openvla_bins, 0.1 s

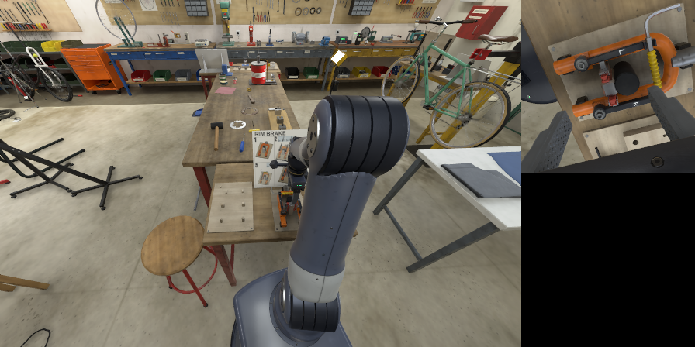R 130 77 717, 0 71 71, -6 -70 71, 80. Camera 726, 0 -71 -71

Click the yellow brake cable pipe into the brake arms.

done
